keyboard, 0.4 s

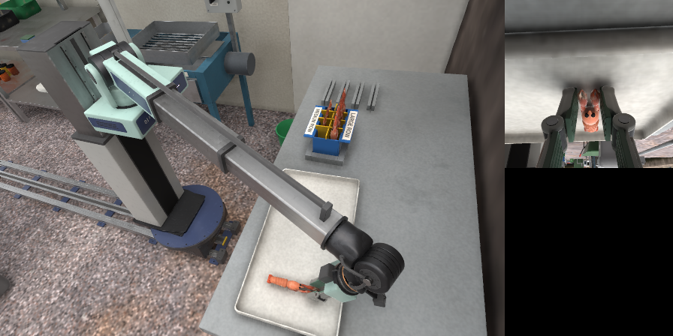R 42 775 288, -49 86 17, -32 0 -95, 21. Base. Camera 799, -11 73 67, 99 15 0

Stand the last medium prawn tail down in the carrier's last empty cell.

> d4 r41 w18 k1 l2 x4
